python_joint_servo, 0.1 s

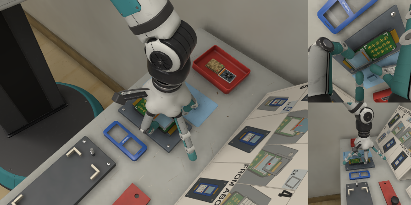R joints -27 44 95 0 41 -76, 569 257 38, 0 0 -100, -22 98 0, 43, tips 0 -30 133, 113 -36 129, 18 24 133, -17 24 133, -113 -37 129. Torso joints 758. Camera 821 29 658, -41 32 -85, 59 81 2
arm.servo_j([-0.466, 0.770, 1.658, 0.000, 0.711, -1.326])
arm.gripper.move(0.043)
arm.move_thumb(0.000, -0.030, 0.133)
arm.move_index(0.113, -0.036, 0.129)
arm.move_middle(0.018, 0.024, 0.133)
arm.move_ring(-0.017, 0.024, 0.133)
arm.move_little(-0.113, -0.037, 0.129)
torso.move(0.758)

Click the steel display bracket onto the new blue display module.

arm.gripper.move(0.034)
arm.move_thumb(0.000, -0.024, 0.133)
arm.move_index(0.113, -0.036, 0.130)
arm.move_middle(0.015, 0.020, 0.133)
arm.move_ring(-0.014, 0.020, 0.133)
